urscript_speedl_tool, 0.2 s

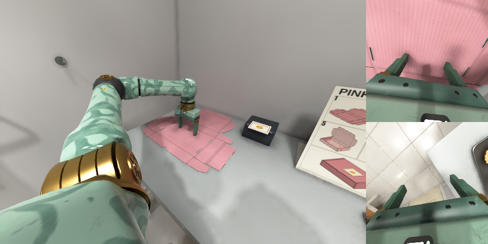R 537 275 -278, 0 100 0, -43 0 90, 110. L 23 352 520, 1 100 1, -73 0 68, 90. Base. Head 65 31. Camera 368, 0 51 86, 100 0 0

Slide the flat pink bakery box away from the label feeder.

speedl(in_tool([0.000, 0.000, 0.000, 0.00, 0.00, 0.00]), a=5) # right
rq_move(0) # right
speedl(in_tool([0.046, -0.015, 0.000, 0.00, 0.00, 0.00]), a=5) # left
rq_move(46) # left
set_base([0.000, 0.000, 0.00])
set_head([0.00, 0.00])
